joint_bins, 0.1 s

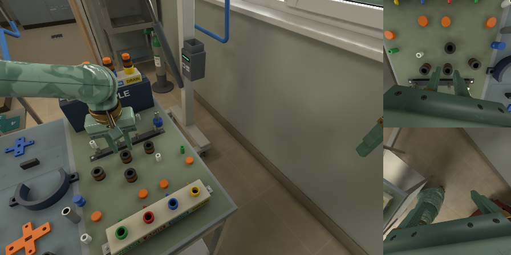R joints 98 74 -75 115 145 -131 90, 405 -369 1079, 0 0 -100, -1 -100 0, 110. L joints 113 46 -119 106 119 -82 102, 471 235 948, 0 -1 -100, -37 93 -1, 30. Torso joints 326. Base. Head 5 45. Camera 152 7 1365, 70 6 -71, 9 -100 0

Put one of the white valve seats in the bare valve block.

128 128 128 128 128 128 128 255 126 134 129 118 130 127 118 69 128 128 128 128 128 128
